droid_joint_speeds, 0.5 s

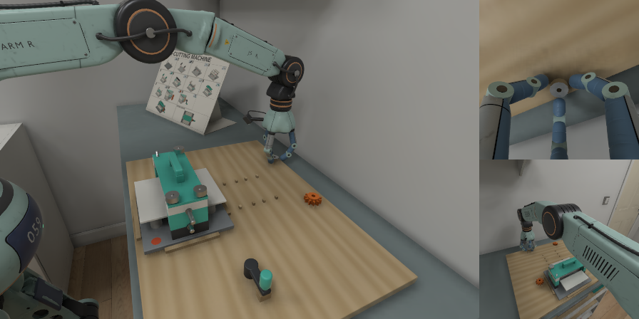R joints -5 71 35 0 69 -27, 695 62 875, 0 0 -100, 85 53 0, 32, tips 0 -24 147, 21 11 146, -21 12 146. Torso joints 313. Base. Camera 308 -504 1237, 37 79 -49, 91 -41 3

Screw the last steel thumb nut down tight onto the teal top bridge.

[0.00, 0.00, 0.00, 0.00, 0.00, 0.00, 0.95, 0.000, 0.019, 0.000, -0.012, -0.005, 0.001, 0.015, -0.008, 0.000, 0.000, 0.000, 0.000, 0.000]
